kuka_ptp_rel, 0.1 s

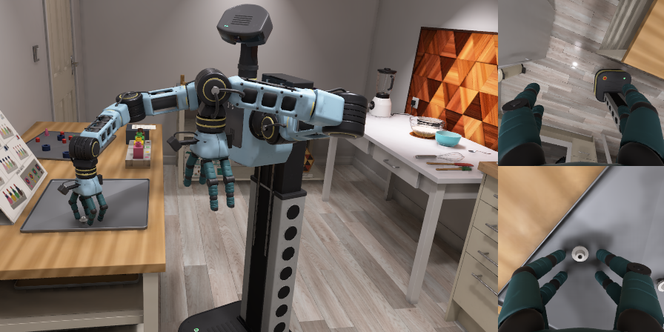R joints 80 20 -96 71 84 -78 117, 538 -84 860, 0 0 -100, 43 -90 0, 42, tips 18 -29 131, 19 29 131, -19 29 131, -19 -29 131. L joints 1 108 14 106 112 -99 110, 389 420 1123, 0 0 -100, 0 -100 0, 112, tips 19 66 131, 19 -66 131, -19 -66 131, -19 66 131. Torso joints 706. Base. Camera 772 1170 1482, -51 -79 -33, -85 52 7

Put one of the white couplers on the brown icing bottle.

R: GRIP(38.1)
R: SET_thumb({thumb_x 0.0, thumb_y 5.4, thumb_z 0.0})
R: SET_index({index_x 0.0, index_y -5.9, index_z 0.0})
R: SET_middle({middle_x 0.0, middle_y -6.6, middle_z 0.0})
R: SET_ring({ring_x 0.0, ring_y 5.9, ring_z 0.0})
